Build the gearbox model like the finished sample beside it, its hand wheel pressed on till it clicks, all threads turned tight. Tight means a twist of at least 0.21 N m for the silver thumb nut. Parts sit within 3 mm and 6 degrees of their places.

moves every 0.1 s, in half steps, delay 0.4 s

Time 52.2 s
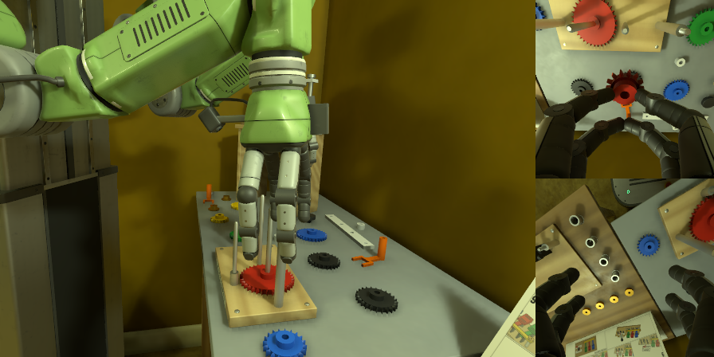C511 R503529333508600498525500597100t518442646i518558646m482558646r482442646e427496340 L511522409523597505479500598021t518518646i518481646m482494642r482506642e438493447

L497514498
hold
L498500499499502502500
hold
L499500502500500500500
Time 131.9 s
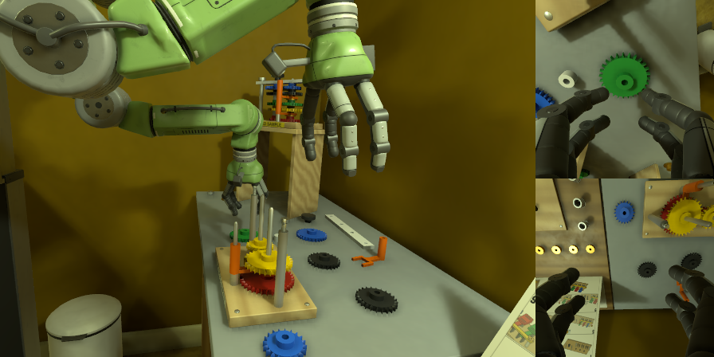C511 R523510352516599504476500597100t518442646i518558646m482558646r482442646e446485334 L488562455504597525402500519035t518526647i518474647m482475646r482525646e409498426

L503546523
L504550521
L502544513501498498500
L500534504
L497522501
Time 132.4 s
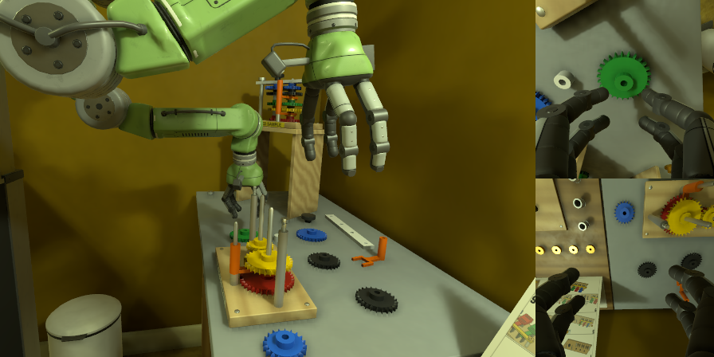C511 R523510352516599504476500597100t518442646i518558646m482558646r482442646e446485334 L488565457504597525402500519037t518527647i518474647m482474646r482526646e409498426

L497510498
L498502499
hold
hold
Lt500494500i500505500m500505500r500495500
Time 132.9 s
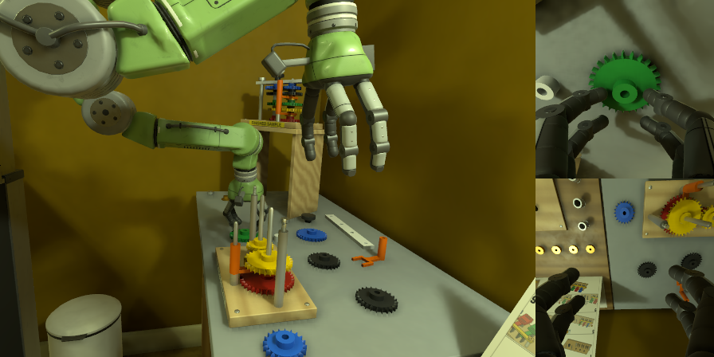C511 R523510352516599504476500597100t518442646i518558646m482558646r482442646e446485334 L489575459505597525402500518039t518528647i518473646m482473646r482527646e411501427

Lt500488500i500511500m500511500r500490500
Lt500488500i500512500m500511500r500489500
Lt500497499i500504499m500504499r500496499
Lt500493497i500511496m500510496r500490496
Lt500488495i500518493m500515494r500485494
Lt500487495i500519493m500516494r500485494
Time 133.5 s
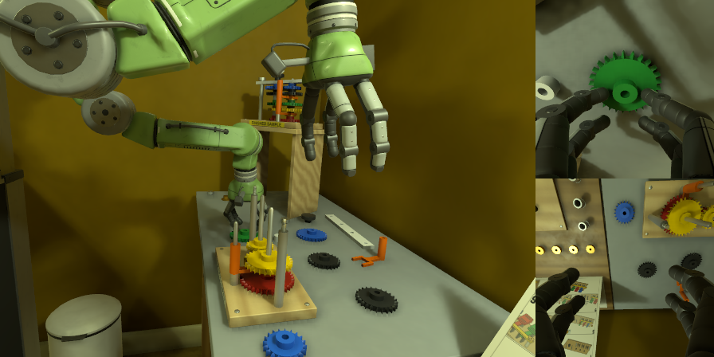C511 R523510352516599504476500597100t518442646i518558646m482558646r482442646e446485334 L489575459505597525402500518031t518523647i518476646m482477646r482523646e411501427

Lt500486495i500519493m500511496r500489496
Lt500486495i500520493
hold
L498498499
L498490499
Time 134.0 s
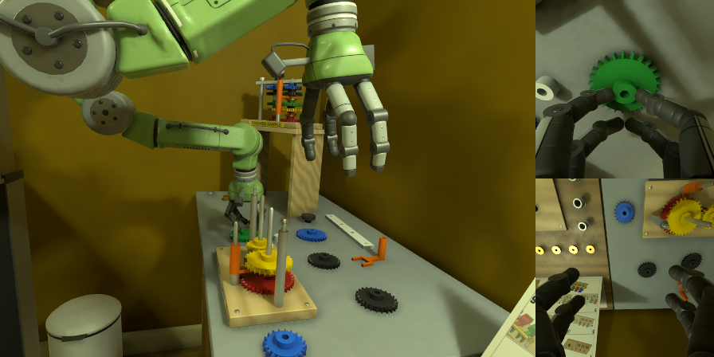C511 R523510352516599504476500597100t518442646i518558646m482558646r482442646e446485334 L489575459505597525402500518021t518518646i518481646m482494642r482507642e411501427

L498472499t500488496i500517494m500504499r500496499
L498448499t500492498i500511497m500498501r500502501
L498424499500502500500t500494498i500508498m500496502r500504502
L500404496499504502500t500492497i500511496m500499500r500501500
L504396486495512501500t500490496i500514495m500502499r500498499e506480501
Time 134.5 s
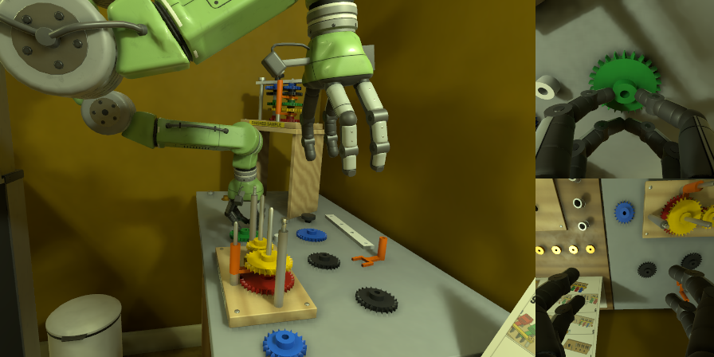C511 R523510352516599504476500597100t518442646i518558646m482558646r482442646e446485334 L489574459505597525402500518021t518518646i518481646m482494642r482506642e411501427

L509396477491520504500t500489496i500516494m500505498r500495498
L514400464485532505500t500488496i500517494m500506498r500494498
L519406451482540508500t500487495i500519492m500507497r500493497
L523416437481546510500t500486495i500520492r500493497
L525426424482552511500m500507497
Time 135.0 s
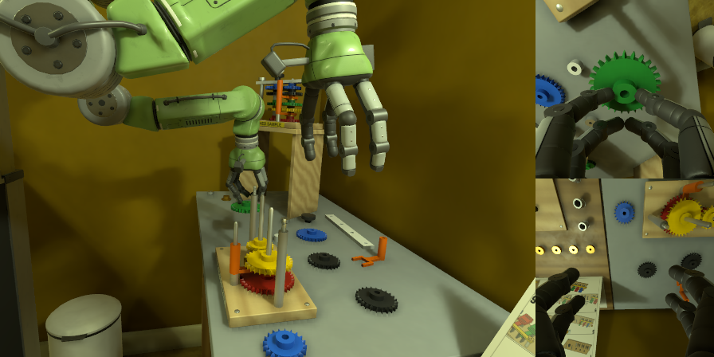C511 R523510352516599504476500597100t518442646i518558646m482558646r482442646e446485334 L489551457506597523403500524021t518518646i518481646m482493643r482508643e410496426

L526442411491552508500
L526456399496550502500e530482492
L525472392501548498500e523498488
L523484388504544493500
L522494386506540490500
